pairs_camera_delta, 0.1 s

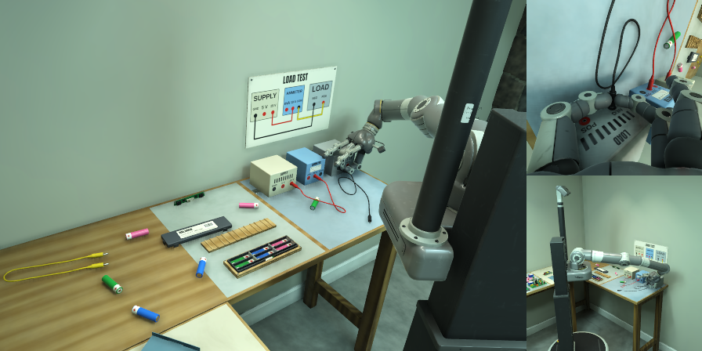R 312 -23 1616, -56 83 1, -57 -38 -73, 3, tips 0 -16 159, 30 95 176, 0 10 160, -30 107 171. Base. Camera 753, 6 -88 -47

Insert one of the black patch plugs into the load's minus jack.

position x=-5 y=-3 z=+4 rotation rx=+0.2 ry=+0.3 rz=-0.4 grip=-3 thumb thumb_x=+0 thumb_y=+21 thumb_z=-15 index index_x=+0 index_y=+1 index_z=+0 middle middle_x=+0 middle_y=-30 middle_z=-23 ring ring_x=+0 ring_y=-5 ring_z=+3
